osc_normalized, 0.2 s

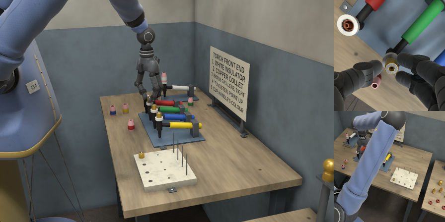R 580 131 138, 0 0 -100, 83 -55 0, 20, tips 0 -22 176, 15 20 178, -15 21 178. Base. Camera 731 -1221 611, -5 93 -37, 100 4 -2

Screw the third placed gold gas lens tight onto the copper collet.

[-0.001, -0.006, 0.002, 0.007, 0.005, 0.603, 0.83, 0.000, 0.015, 0.000, 0.000, -0.014, 0.000, 0.000, -0.014, 0.000, 0.000, 0.000, 0.000]
